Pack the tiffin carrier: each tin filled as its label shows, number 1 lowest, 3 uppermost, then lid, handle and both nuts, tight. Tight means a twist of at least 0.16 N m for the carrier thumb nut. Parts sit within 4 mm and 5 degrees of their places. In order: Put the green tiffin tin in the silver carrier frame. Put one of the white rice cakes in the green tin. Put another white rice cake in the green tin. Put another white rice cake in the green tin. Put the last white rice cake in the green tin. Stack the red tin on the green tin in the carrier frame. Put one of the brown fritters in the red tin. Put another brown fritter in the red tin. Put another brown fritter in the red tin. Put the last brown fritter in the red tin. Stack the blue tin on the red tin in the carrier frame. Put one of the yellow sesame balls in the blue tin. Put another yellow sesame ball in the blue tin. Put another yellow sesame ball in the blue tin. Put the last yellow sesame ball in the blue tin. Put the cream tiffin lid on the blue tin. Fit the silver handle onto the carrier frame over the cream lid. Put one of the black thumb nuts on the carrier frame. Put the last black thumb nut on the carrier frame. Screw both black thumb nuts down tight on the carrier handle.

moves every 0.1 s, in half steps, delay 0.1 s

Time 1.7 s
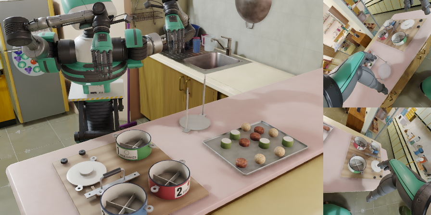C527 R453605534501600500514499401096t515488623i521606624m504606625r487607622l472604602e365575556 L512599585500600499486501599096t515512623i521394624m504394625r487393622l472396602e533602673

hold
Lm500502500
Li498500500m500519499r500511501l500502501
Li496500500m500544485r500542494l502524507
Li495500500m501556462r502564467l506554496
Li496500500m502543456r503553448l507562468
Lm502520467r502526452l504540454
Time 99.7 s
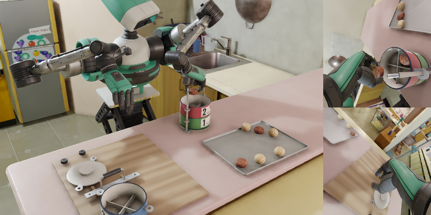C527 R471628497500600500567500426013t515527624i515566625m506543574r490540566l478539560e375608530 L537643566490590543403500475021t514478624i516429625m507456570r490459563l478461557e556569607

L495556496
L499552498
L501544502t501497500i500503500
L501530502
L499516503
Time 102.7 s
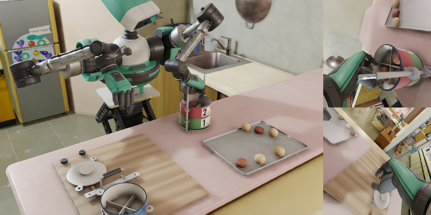C527 R471628497500600500567500426013t515527624i515566625m506543574r490540566l478539560e375608530 L537649565490590543403500477031t514485625i515421625m507456570r490459563l478461557e556571605

L559476475500536500500m500500504
L562488471500538500500r500501501
L560494472500538500500i500501500r500501501l501500501
L558498473500538500500e516500521
L557504474499538498500e516500521
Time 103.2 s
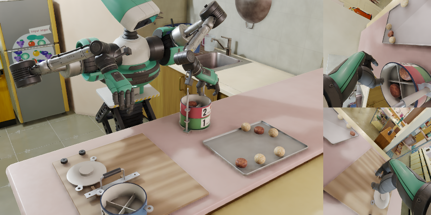C527 R471628497500600500567500426013t515527624i515566625m506543574r490540566l478539560e375608530 L553643558504590544400500509027t515482625i515424625m507456574r490460565l478461559e561570612

L555508475499538498500e519504522
L551512477500538500500
L551516477500538500500
L549518476500538500500e534526525
L545520478500538500500e544542526
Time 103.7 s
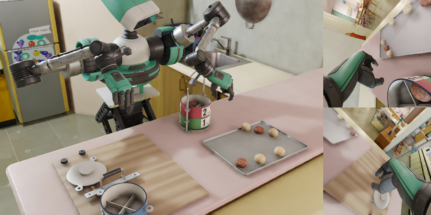C527 R471628497500600500567500426013t515527624i515566625m506543574r490540566l478539560e375608530 L568645551519590540410500543027t515482625i515425625m507456574r490460566l479461559e566572617

L545524478498538501500e546548530
L546524480498538501500e540546533
L548524479499538498500e537546535
L548526479499538498500
L549526478498538501500
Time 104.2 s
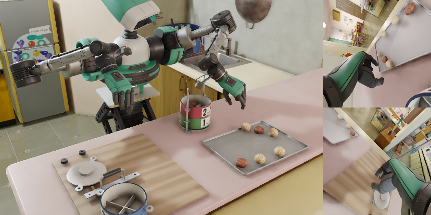C527 R471628497500600500567500426013t515527624i515566625m506543574r490540566l478539560e375608530 L581651544532590531430500572027t515482625i515425625m507456574r490460566l479461559e577583625

L552526479498538501500e526542536
L555530480500538500500e525546534
L555530480500538500500
L553528481498536501500
L544526485498528501500
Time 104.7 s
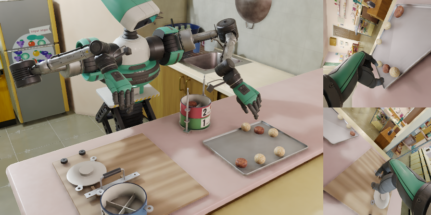C527 R471628497500600500567500426013t515527624i515566625m506543574r490540566l478539560e375608530 L598659537541590517462500593027t515482625i515425625m507456574r490460566l479461559e584595634

L533518489498520501500
L520510494498512501500
L508504498500506500500
hold
hold
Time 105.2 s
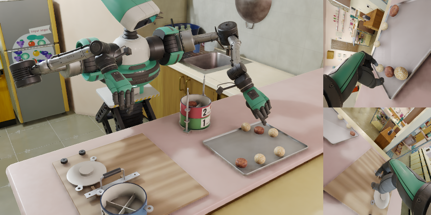C527 R471628497500600500567500426013t515527624i515566625m506543574r490540566l478539560e375608530 L604662535543590511475500597027t515482625i515425625m507456574r490460566l479461559e584597636

hold
L500500500
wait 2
L498518501t500503500i500496500
L499536503e506526499
L499544503t500503500i500497500
L501540502
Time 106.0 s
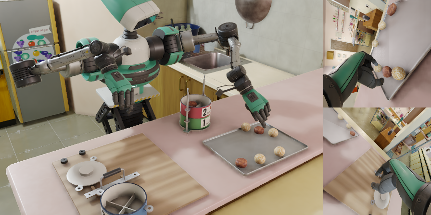C527 R471628497500600500567500426013t515527624i515566625m506543574r490540566l478539560e375608530 L604667535543590511475500597030t515484625i515421625m507456574r490460566l479461559e585601635

L500532500
L500522500
L500510500
L500502500
hold
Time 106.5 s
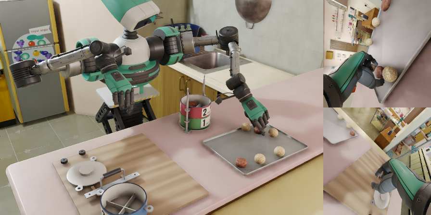C527 R471628497500600500567500426013t515527624i515566625m506543574r490540566l478539560e375608530 L604674535543590511475500597031t515485625i515421625m507456574r490460566l479461559e585603634

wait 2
Lt500494500i500505500
hold
Lt500494500i500505500
Lt500495500i500505500
Lt500499500i500501500
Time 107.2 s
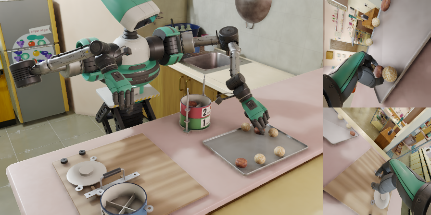C527 R471628497500600500567500426013t515527624i515566625m506543574r490540566l478539560e375608530 L604674535543590511475500597024t515480625i515425626m507456574r490460566l479461559e585603634

Lt500498499i500503499m500500499r500500499l500500499
L499484503m500500498r500500498l500500498
L497456504t500496499i500504499m500500497
L494430506r500499498
L488412511e497472524
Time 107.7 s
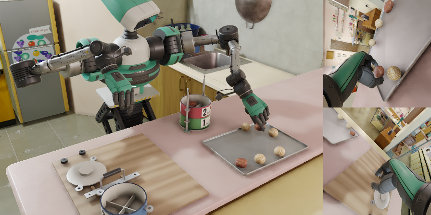C527 R471628497500600500567500426013t515527624i515566625m506543574r490540566l478539560e375608530 L604668536543590511475500597023t515479624i515427625m507456572r491460564l479461558e585602636

L480404518l500499499e495468525
L470404521e495470530
L454418525e495476525
L435434528e494476519
L418456528e494478514
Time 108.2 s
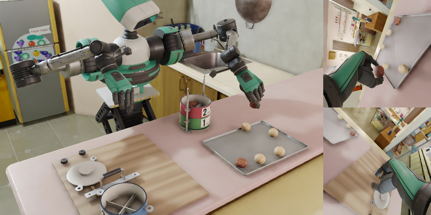C527 R471628497500600500567500426013t515527624i515566625m506543574r490540566l478539560e375608530 L595644541543590510475501597022t515479624i515427625m507456571r491459563l479460557e585594643

L407472530
L402486532
L402492532
L403500534
L404508536e494482485
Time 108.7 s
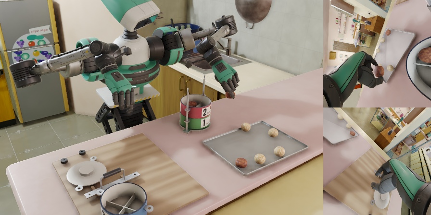C527 R471628497500600500567500426013t515527624i515566625m506543574r490540566l478539560e375608530 L570638550543590510475500597022t515478624i515427625m507456571r491459563l479460557e583590644

L411514537e493480483
L421518535e491480480
L438516529e492482481
L457512521
L474508511
